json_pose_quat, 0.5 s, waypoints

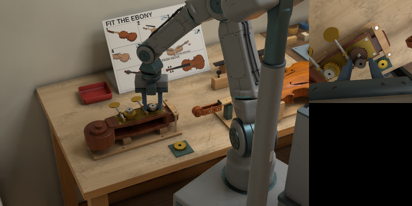R 488 3 130, 1 -2 -100, -70 -72 1, 40. Base. Camera -615 970 1173, 61 -54 -57, -68 -74 -3
{"arm": {"position": [0.488, 0.003, 0.130], "rotation": [0.006, 0.926, -0.377, 0.007], "gripper": 0.040}, "base": [0.000, 0.000, 0.000]}

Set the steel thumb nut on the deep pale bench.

{"arm": {"position": [0.489, 0.003, 0.136], "gripper": 0.000}}
